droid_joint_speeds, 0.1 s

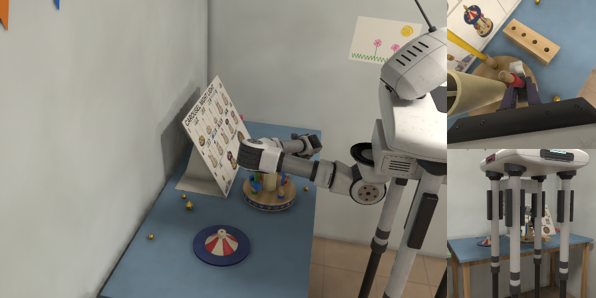R joints -3 97 104 131 131 74 -94, 507 -398 912, 41 -40 -82, -70 -71 0, 19. Torso joints 679. Base. Camera 435 1162 1912, 19 -84 -51, -97 -23 3

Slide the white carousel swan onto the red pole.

[-0.01, -0.04, 0.00, -0.01, 0.02, 0.01, 0.02, 0.99, -0.036, 0.000, 0.000, 0.00]
